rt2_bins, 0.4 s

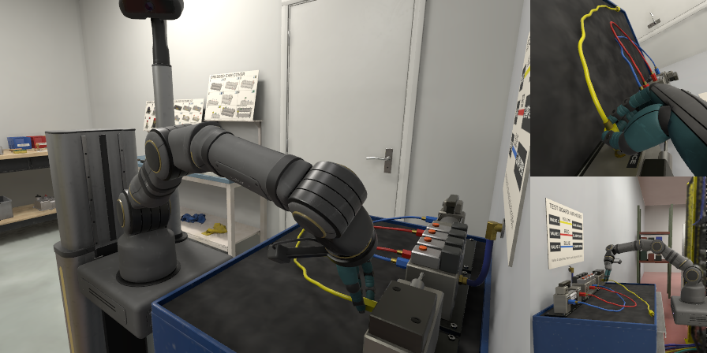R 577 25 58, 22 11 -97, -21 98 6, 8, tips 14 28 104, 19 48 106, 4 50 105. Base. Camera 703 -377 324, -59 78 -20, 80 60 0

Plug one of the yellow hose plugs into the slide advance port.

0 134 126 128 128 128 128 255 129 132 125 128 125 126 128 127 127 128 128 128
